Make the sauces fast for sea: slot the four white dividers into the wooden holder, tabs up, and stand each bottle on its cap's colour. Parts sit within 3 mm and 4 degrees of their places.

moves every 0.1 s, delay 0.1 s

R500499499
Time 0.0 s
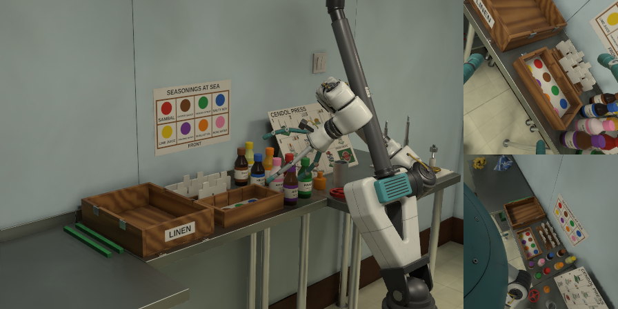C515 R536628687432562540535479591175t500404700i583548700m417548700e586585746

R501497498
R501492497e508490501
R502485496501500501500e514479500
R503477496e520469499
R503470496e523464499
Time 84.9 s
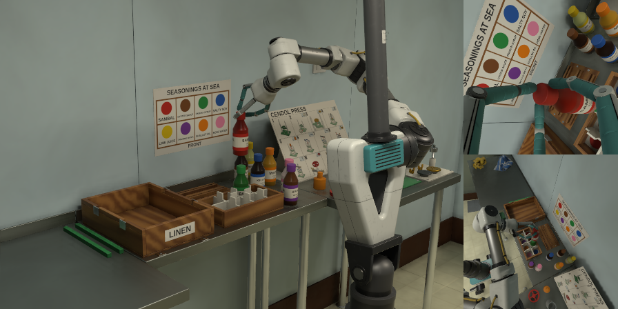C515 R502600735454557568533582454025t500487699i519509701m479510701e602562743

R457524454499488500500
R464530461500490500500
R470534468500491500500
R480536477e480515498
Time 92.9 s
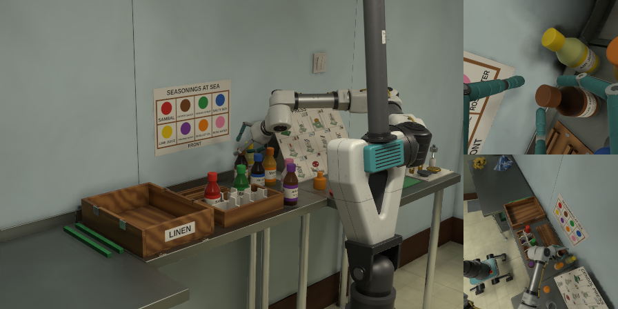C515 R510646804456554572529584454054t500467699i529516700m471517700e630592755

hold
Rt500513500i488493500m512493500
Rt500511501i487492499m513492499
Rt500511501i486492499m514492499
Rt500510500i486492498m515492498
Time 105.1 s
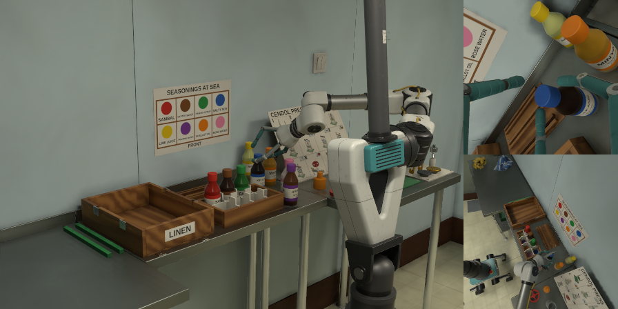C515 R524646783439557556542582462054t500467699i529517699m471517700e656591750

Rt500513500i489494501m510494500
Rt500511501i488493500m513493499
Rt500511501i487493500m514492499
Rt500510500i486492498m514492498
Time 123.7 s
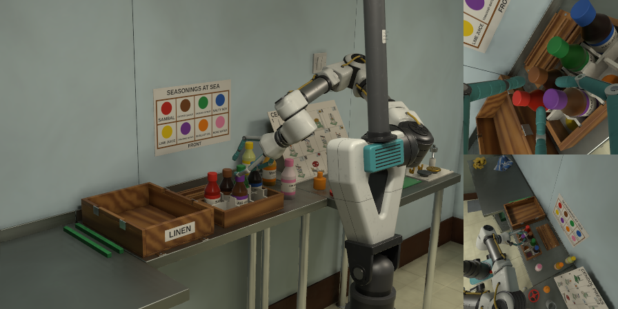C515 R507638721440559553545580461053t500467700i528517699m472516700e607563745

R517488549e563510513
R519491557e570516513
R521492563e573521510
R522495566e572525507
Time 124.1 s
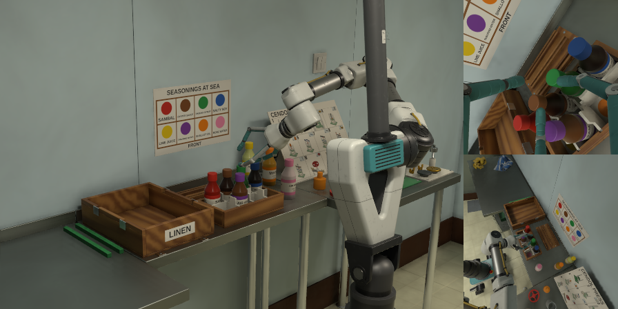C515 R514635739440559554544581460053t500466700i528517699m471516700e627567749

R522495567501501501500e569526504
R522497567e563525500
R522497567e557525497
R522498568e552524495
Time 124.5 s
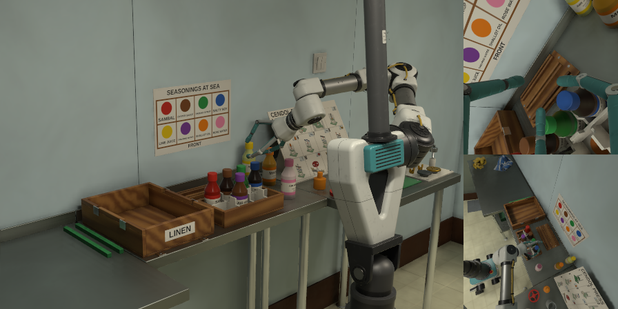C515 R521634761440558554543581460053t500466700i528517699m471516700e647574749

R522499568
R522499567501501501500
R523501567
R521501563e528518494
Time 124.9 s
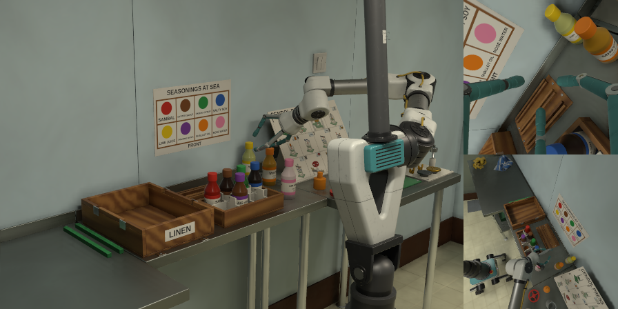C515 R528634780440558555542581460053t500466700i528517699m471516700e660581747

R520502558
R517502549
R514504541501501500500
R510505530
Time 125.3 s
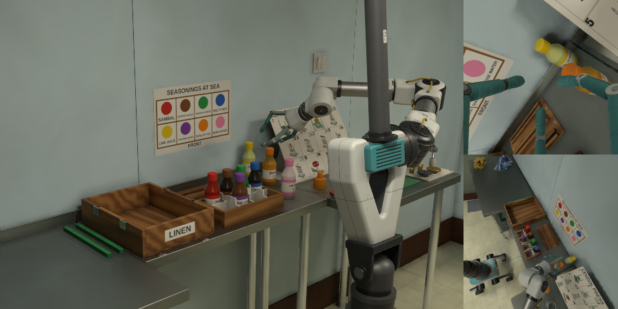C515 R534635798440558555542582460053t500466700i528517699m471516700e666585745

R506506520
R503504510
hold
hold
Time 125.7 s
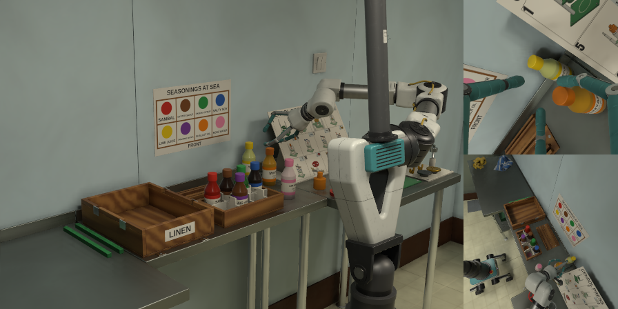C515 R537637805440557556542582461053t500466700i528517699m471516700e667587745

hold
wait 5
R499501498
R499505498501499501500
R499512499
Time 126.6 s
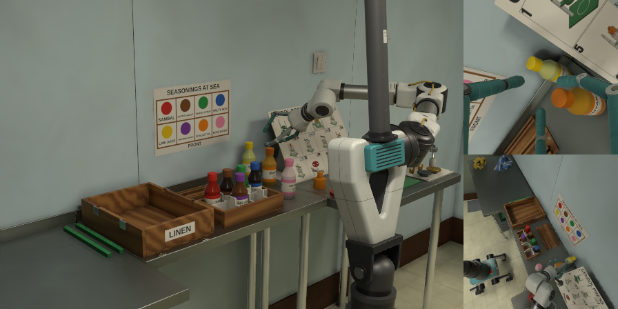C515 R537637805440557556542582461053t500466700i528517699m471516700e667587745

R500517499
R500519499
R500518498e498503501
R500515498e499502501
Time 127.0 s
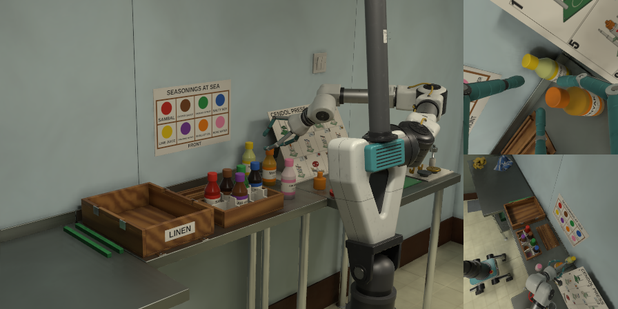C515 R536643805439556556541583462053t500466700i528517699m471516700e667589746

R500511498
R500506498
hold
hold
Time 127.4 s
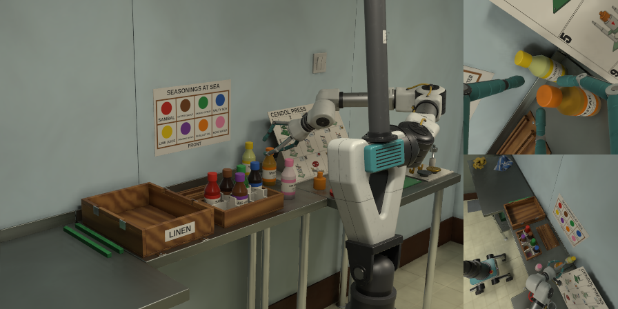C515 R536646805439556556541583462053t500466700i528517699m471516700e666589746

hold
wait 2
Rt500513500i489493500m511494500
Rt500512501i487492499m513492499
Rt500512500i487492499m513492499
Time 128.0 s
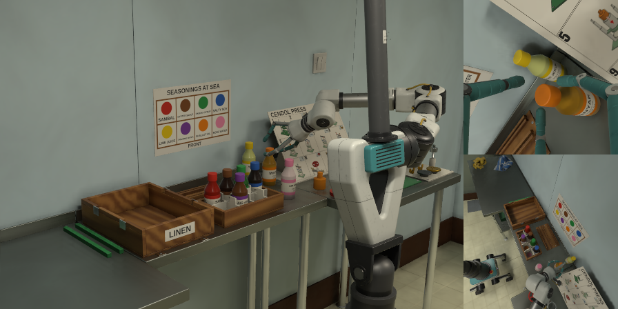C515 R536646805439556556541583462041t500473700i523514700m477513700e666589746

Rt500510500i486492498m514492498
Rt500508499i485493497m515493497
Rm515495497
Ri486497496
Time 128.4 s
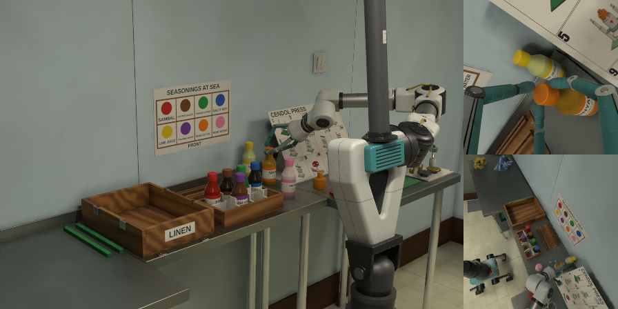C515 R536647805439556556541583462025t500486700i520508701m480508701e666589746

hold
hold
hold
R499492498
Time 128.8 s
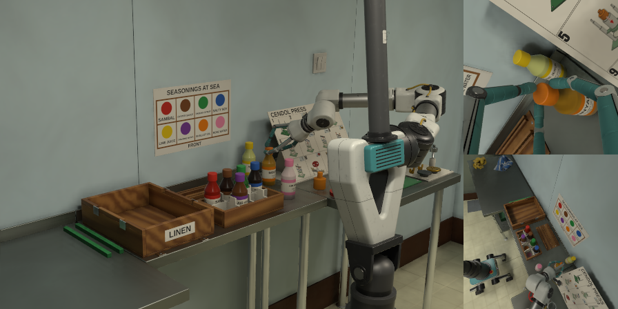C515 R536647805439556556541583462025t500486699i520509701m480508701e666589746

R499485498
R499474498
R500464497
R500452494500499500500
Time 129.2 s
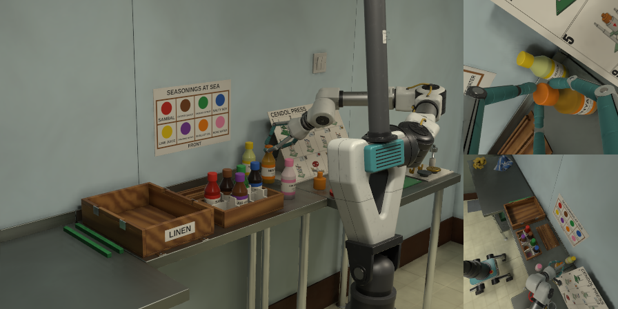C515 R536641805439556556541583462025t500486699i519509701m480508701e667588745

R499443489500498500500e503485495
R496437480500496500500
R494436471500494500500
R492440460500492500500
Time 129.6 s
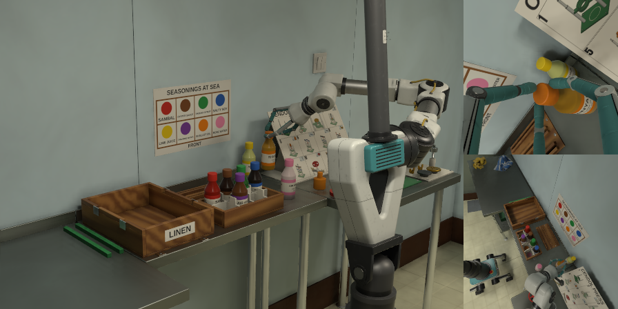C515 R536625802438556555542583463025t500486699i520509701m480508701e668583744

R491447451500490499500
R489456442500488499500
R488464435500487500500
R487472431500486500500e502491496
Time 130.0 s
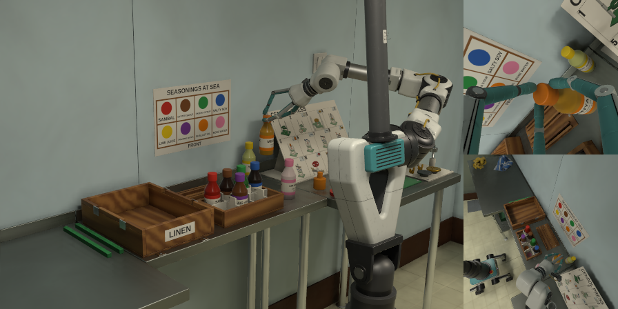C515 R531608784432557546547582468025t500486699i519509701m480508701e668579743

R486479428500485500500e502492497
R486486426500485500500e497492498
R485492426500484500500e496493499
R486496426500485500500
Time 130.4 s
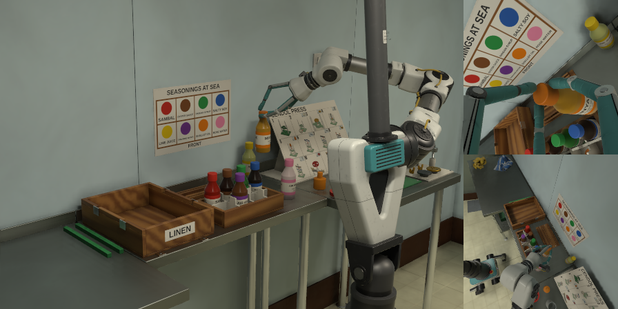C515 R526603761426557535552582476025t500486699i519509701m480508701e667575742

R486499428500485500500
R487506433500486500500
R489513441500487499500
R491523452499490500500
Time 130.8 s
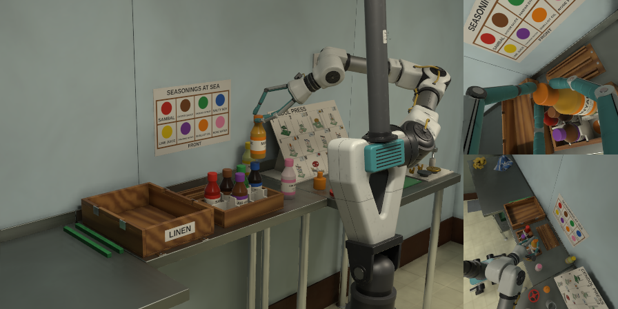C515 R521605739421557524555582484025t500486699i519509701m480508701e663573743

R493529462499492500500e494503503
R495535474500494500500
R497536483500496500500
R499531490
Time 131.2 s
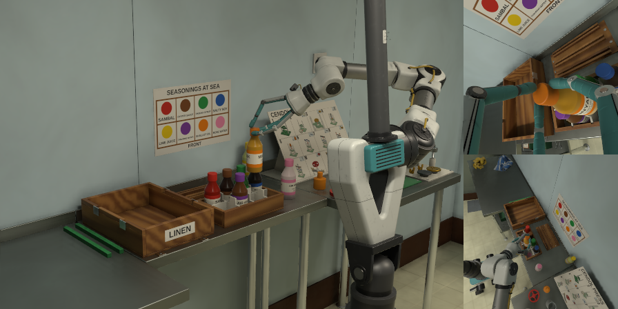C515 R519613730420557518556582488025t500486699i519509701m480508701e661573744

R500524494
R500514496
hold
hold
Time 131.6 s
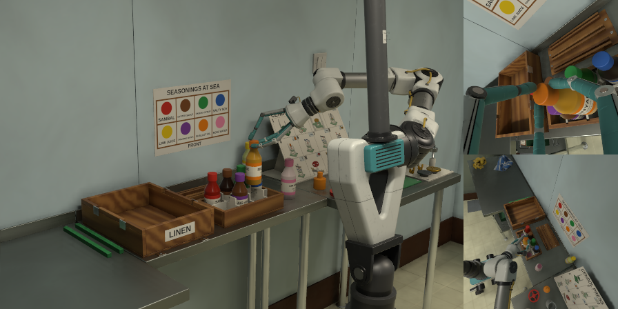C515 R519621728419557517556582488025t500486699i519509701m480508701e660575745

hold
hold
hold
hold
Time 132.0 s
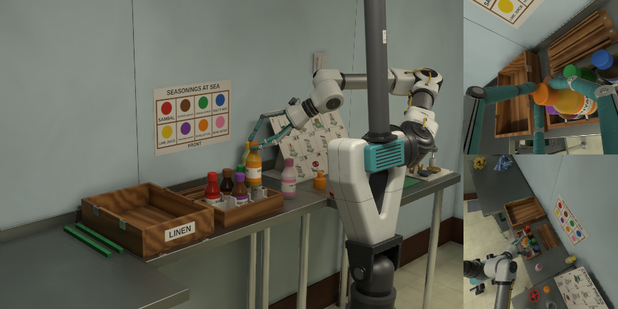C515 R518622728420557517556582488025t500486699i519509701m480508701e660575745

R500499499
hold
hold
hold
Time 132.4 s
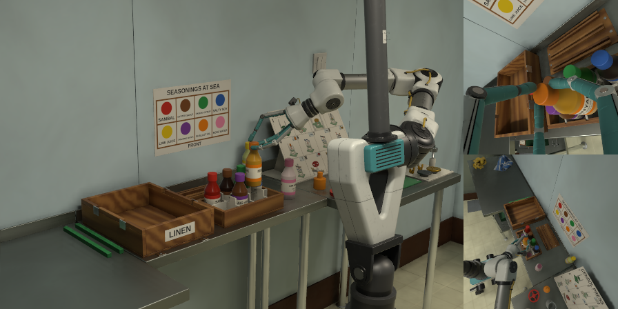C515 R518622729420557517556582488025t500486699i519509701m480508701e660576745

R501503498
R502508498
R503516498
R502522498
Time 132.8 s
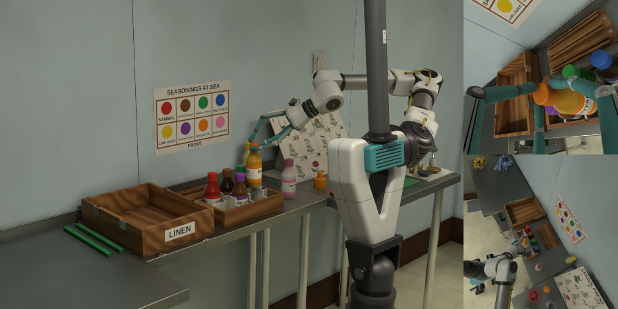C515 R519624729420557517556582488025t500486699i519509701m480508701e660577745

R501529498e502512503
R500534498e500513504
R500534498e499513504
R500533498e497513504
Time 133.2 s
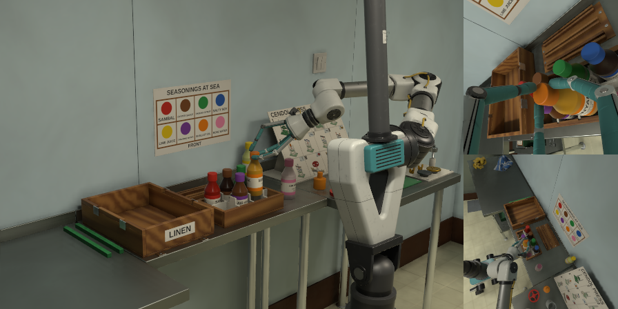C515 R519634729420557517556582488025t500486699i519509701m480508701e660580747

R500528498e499513504
R500524498e498511503
R500518498
R500513498
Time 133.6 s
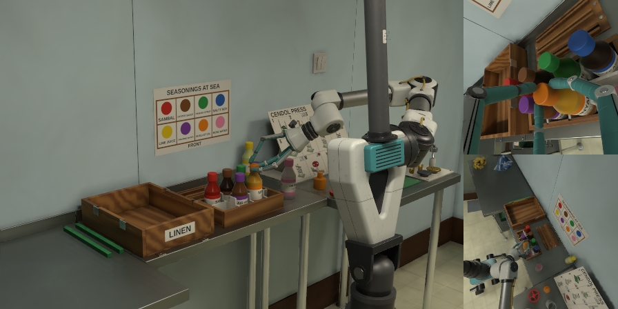C515 R519643729419557517556582488025t500486699i519509701m480508701e658583748

R500507498
hold
hold
hold
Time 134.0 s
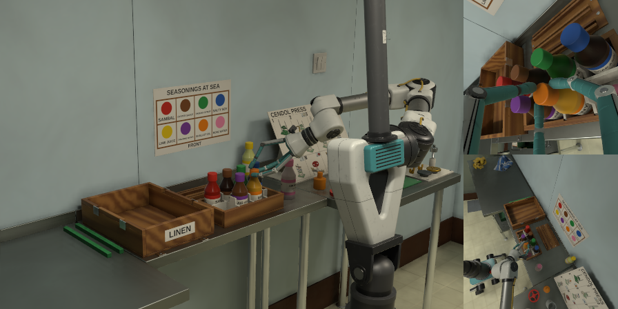C515 R519645729420557517556582488025t500486699i519509701m480508701e658584748

Rt500488500i513507500m487507500
Ri512507500m488507500
Rt500488500i512507500m488507500
Rt500487500i508505499m491506499
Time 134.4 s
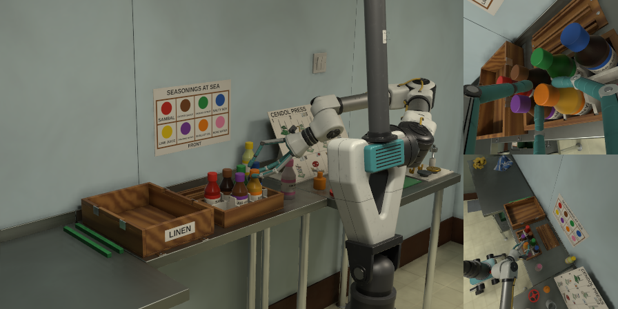C515 R519645728420557517556582488047t500475699i529515701m470514701e658584748

Rt500490500i502502499m498503499
Ri499501499m501501499
Rm503500499
hold
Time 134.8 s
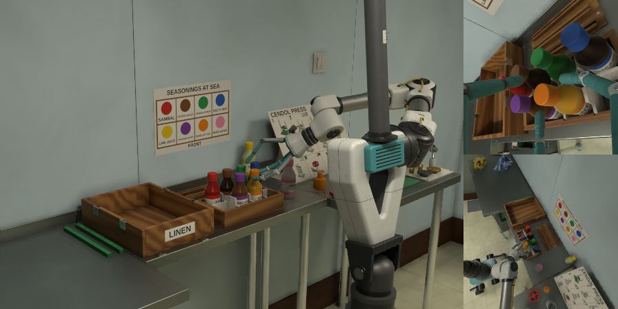C515 R519645728420557517556582488059t500464699i531518699m469518699e658584748

Ri499500500
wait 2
R500494498t500501500i498499500m502499500
R500488499t500509498i489494498m511494498
R499481501500501500500t500502500i498499500m502499500
R499478504500502500500t500508499i491495498m509495498
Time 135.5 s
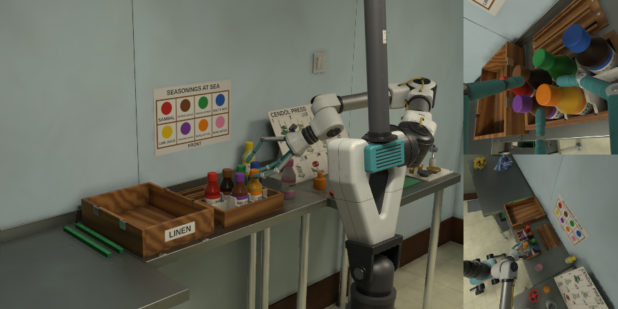C515 R519642729420557517556582488045t500470698i524514698m475514698e658583748

R499480511501505500500t500496501i504503501m496503501
R498483519501508500500e502492497
R498487527501512501500t500495501
R497489535501515501500
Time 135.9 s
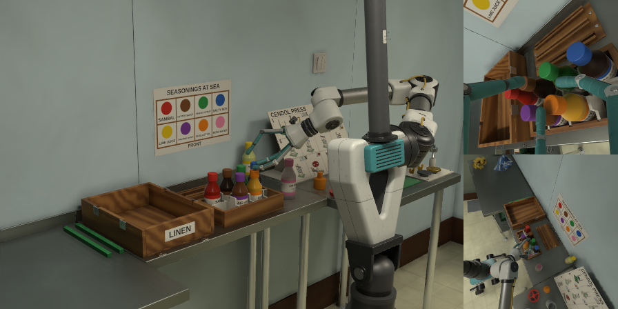C515 R519637736421557524554582484053t500467699i528517699m472517699e658580747

R496491543501519501500i501500500
R496492549501521501500
R495494555502524501500e483495504
R495494558502525501500e480493504
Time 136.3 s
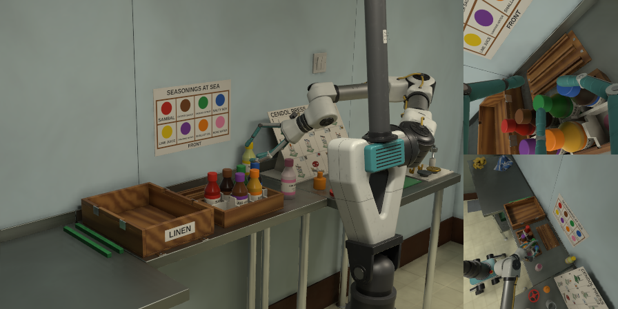C515 R519635753428556542549583473053t500466700i529517699m472517699e655579748

R495495561502526501500e475492504
R494496562502527501500
R494497562502527501500
R494497562502527501500
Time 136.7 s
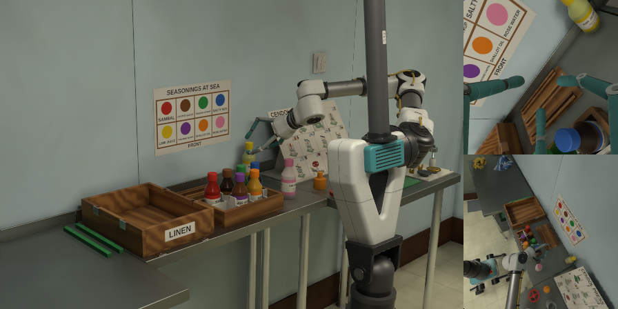C515 R518634772441555559540584463053t500466700i529517699m472517699e646577750

R494498562502526502500e463499505
R493498562502526502500e461498504
R493499563502526501500e457498503
R493500562502526501500e456500502
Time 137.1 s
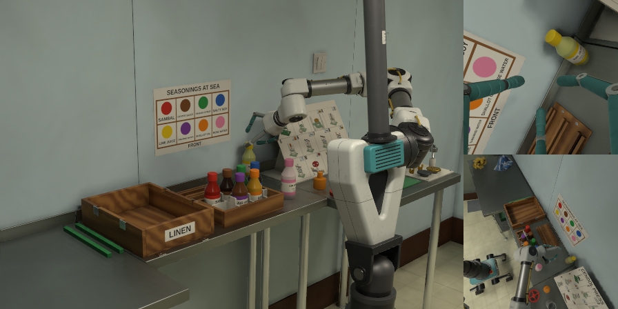C515 R518633796462553576525585454053t500466700i529517699m472517699e634576752

R494500560502525501500
R494501556502524501500
R495501551502521501500
R495501544502518501500
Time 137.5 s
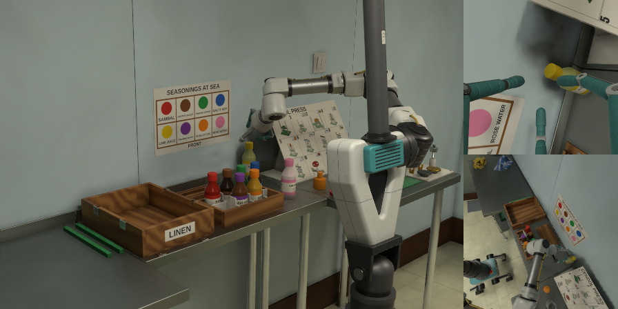C515 R518634815482551584512586450053t500466700i529517699m472517699e620577752

R496503536502515501500
R497503529502512501500
R497505521501509501500
R498504515501507500500
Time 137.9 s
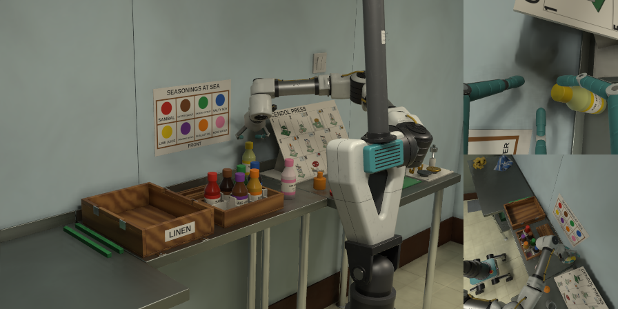C515 R518635824492550586505586450053t500466700i529517699m472517699e611579752

R499503508
hold
hold
hold
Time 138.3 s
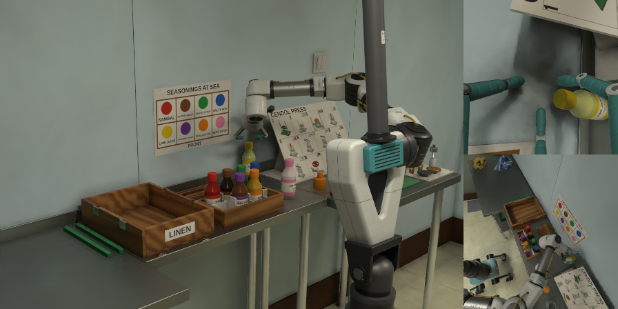C515 R518637826495550587503587450053t500466700i529517699m472517699e608580752

hold
R500502498
R501506498500499501500
R501512498
R501517498
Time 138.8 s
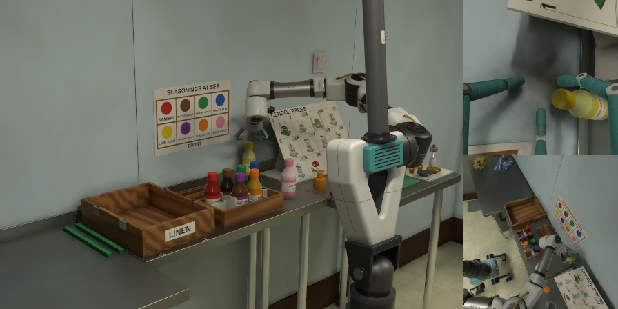C515 R518639826494550586503587450053t500466700i529517699m472517699e609581752

R500519498e496508501
R500519498
R500515498
R500511498
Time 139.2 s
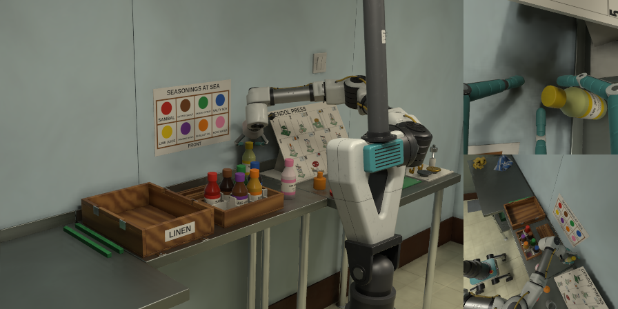C515 R518644826494550586503587450053t500466700i529517699m472517699e608583752

R500507499
hold
hold
hold
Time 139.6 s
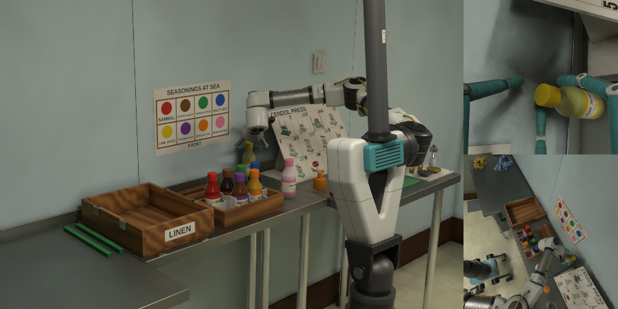C515 R518647826494550586503587450053t500466700i529517699m472517699e608584752

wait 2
Rt500511501i491495502m509495502
Ri487493500m513492500
Rt500512500i487492499m514492499
Rt500512499i485491497m515491497
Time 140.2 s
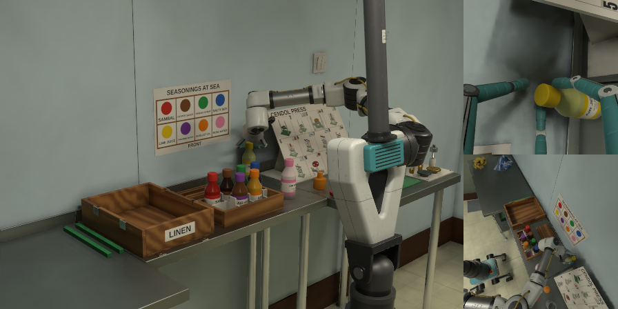C515 R518647826494550586503587450032t500479700i521511700m480511701e608584752

Ri483490495m518490495
Ri482492495m517492495
Ri483496495m517495495
Rt500502500m516496495
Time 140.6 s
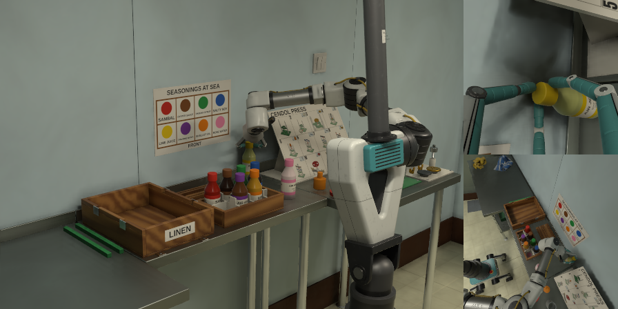C515 R518647826494550586503587450024t500486700i520508701m481508701e608584752

Rt500503500
Rt500504499
hold
hold
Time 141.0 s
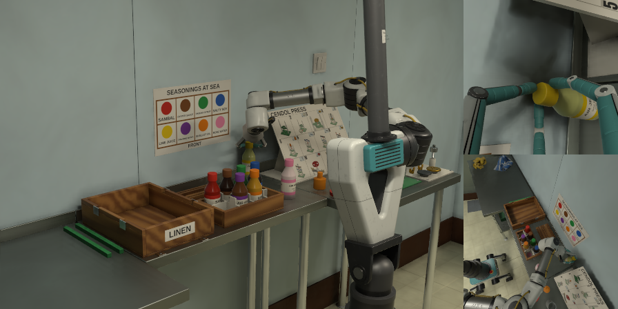C515 R518647826494550586503587450024t500488700i519509701m480508701e608584752

hold
hold
R500497498
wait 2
R500491498
R501484498
R501473498
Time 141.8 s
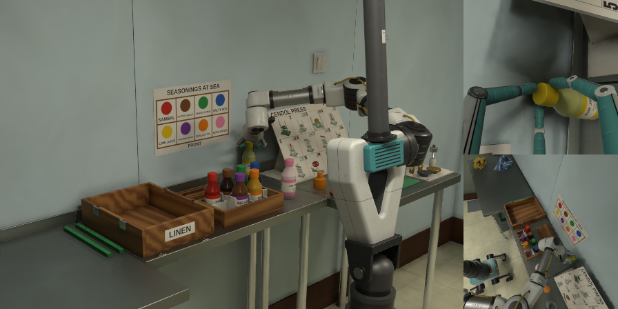C515 R518646826494550586503587450024t500488700i519509701m480509701e608583752

R501464497
R500452497
R499442496
R499434495e503474493
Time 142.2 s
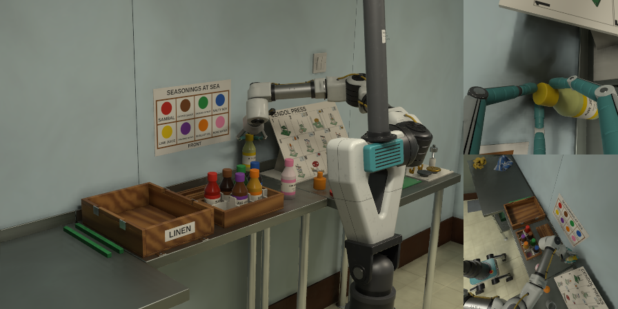C515 R518635826494550586503587450024t500488699i519509701m480509701e610578751

R499430493e502471491
R499432490
R498439487
R498451483500499500500
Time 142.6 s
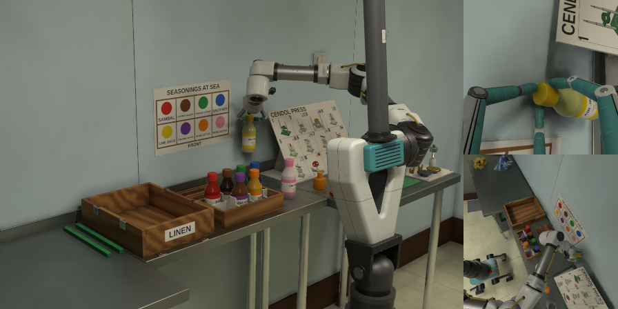C515 R518614825494550586503587450024t500488699i519509701m480509701e611569748

R497462479501498500500
R497476473501498500500
R495486466501497500500
R493494455500497500500
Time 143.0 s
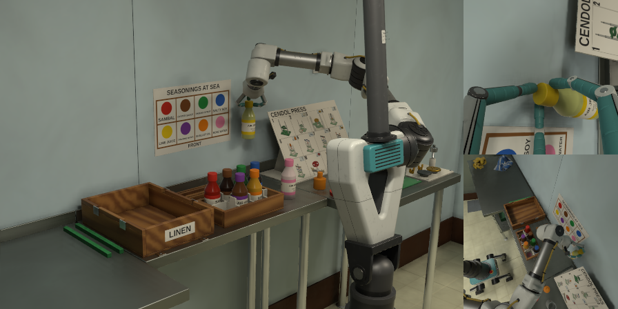C515 R516603817492550587504587451024t500488699i519509701m480509701e611565747

R492497445500496500500
R491497436500495500500
R490498430500494499500e494488493
R489498426500494499500e489487491
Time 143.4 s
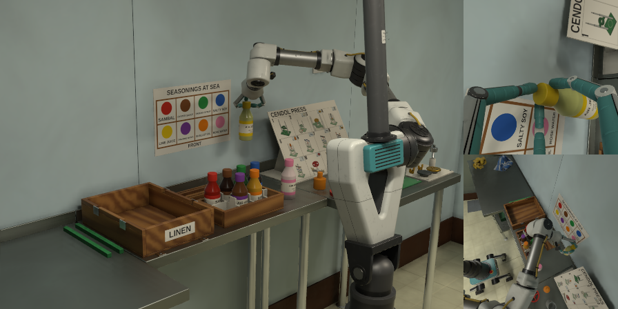C515 R513603802488549586506587451024t500488699i519509701m480509701e611562745

R489499424500494499500e486487490
R489499423500494500500e483488489
R489499424500494500500e480488488
R489499424499494500500
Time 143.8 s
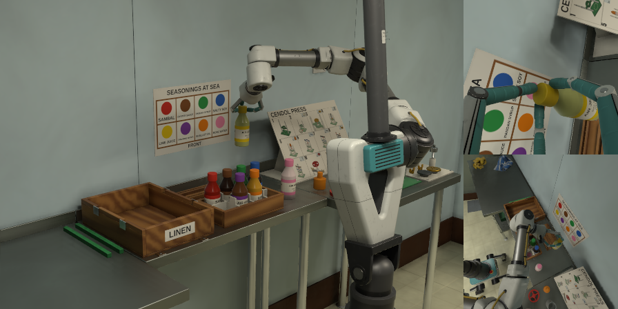C515 R508603776482549585510587452024t500488699i519509701m480509701e606557741

R489498424500494500500
R489498424500495499500
R489499424500494499500e470481475
R489499424500494499500e471473467
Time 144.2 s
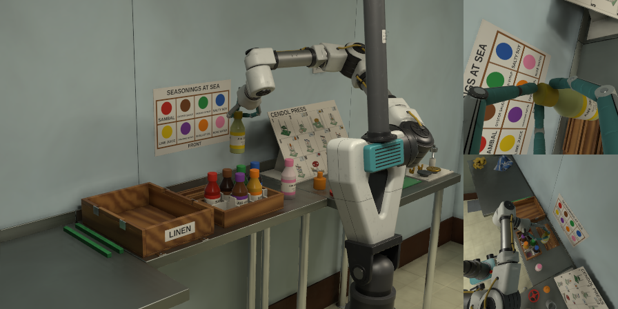C515 R504603752476549584514587453024t500488699i519509701m480509701e596553736

R489499424500494500500e474465459
R490498426500494500500e474469459
R490498428499495500500e475471457
R491499435499495500500e478475458
